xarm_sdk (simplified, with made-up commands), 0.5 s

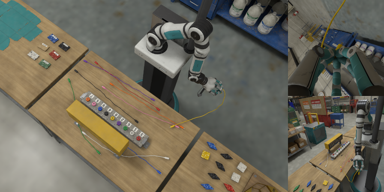R -27 501 283, -39 75 -53, -92 -38 13, 7, tips 0 -12 145, 10 -4 144, 7 8 144, -5 11 145, -10 -5 145. Base. Camera 1022 525 1965, -37 -22 -90, -61 79 6
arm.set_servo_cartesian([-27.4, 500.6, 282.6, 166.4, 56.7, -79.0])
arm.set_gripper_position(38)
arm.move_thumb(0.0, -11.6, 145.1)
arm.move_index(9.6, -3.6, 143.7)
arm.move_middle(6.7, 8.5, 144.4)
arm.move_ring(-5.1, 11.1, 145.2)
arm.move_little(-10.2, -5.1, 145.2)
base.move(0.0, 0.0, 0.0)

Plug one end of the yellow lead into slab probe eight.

arm.set_servo_cartesian([105.9, 497.5, 269.9, 165.5, 55.6, -95.2])
arm.set_gripper_position(0)
arm.move_thumb(0.0, -7.0, 142.7)
arm.move_index(4.9, -1.6, 140.9)
arm.move_middle(2.2, 3.9, 141.1)
arm.move_ring(-1.9, 2.2, 140.2)
arm.move_little(-2.2, -0.3, 140.2)
